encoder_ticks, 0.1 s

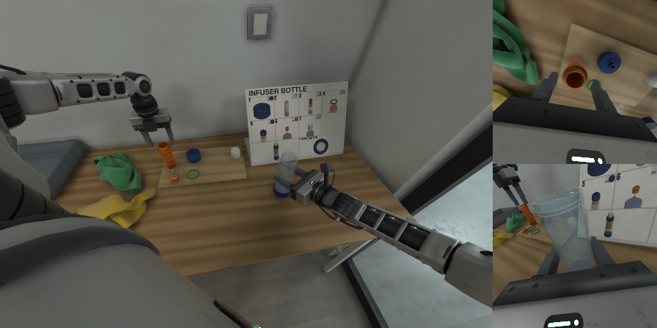R joints 60 13 -101 64 -147 -19 -148, 511 127 897, 32 92 -22, 94 -33 0, 56. L joints 91 80 -109 74 95 -72 36, 391 563 937, -1 0 -100, 68 -74 0, 64. Torso joints 484. Base. Head 30 47. Camera 109 40 1358, 59 34 -73, 50 -86 0
2725,2199,894,2781,370,1836,367,56,3081,2955,803,2891,3133,1224,2457,64,484,0,0,2048,2391,2579

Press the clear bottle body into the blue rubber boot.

2722,2194,891,2769,369,1830,367,46,3063,2949,799,2885,3139,1244,2456,64,485,0,0,2048,2391,2580
